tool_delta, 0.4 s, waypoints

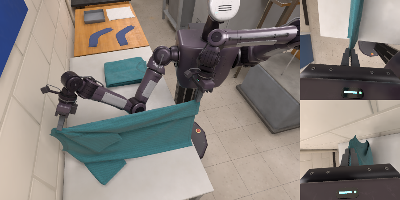R -386 655 408, -36 78 -52, -22 47 85, 3. L 222 655 560, -9 97 -22, -24 19 95, 4. Base. Camera 987, -1 76 65, 100 1 0

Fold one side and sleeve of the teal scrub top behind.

R498494502500500500501 L500494501500500500501 B495499500
